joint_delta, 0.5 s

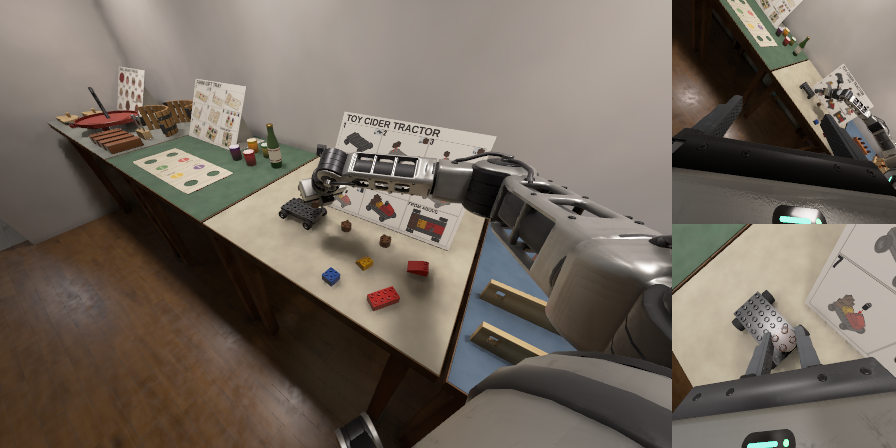R joints 75 41 -82 84 -132 60 53, 634 -226 80, 63 -1 -78, -2 -100 0, 31. L joints -15 66 71 112 -65 90 7, 333 411 372, 71 -55 -44, -39 -83 40, 110. Torso joints 331. Base. Head -26 40. Camera 116 -38 453, 68 -34 -65, -44 -90 0

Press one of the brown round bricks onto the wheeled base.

R483507497494498469483490 B500500500 E500500
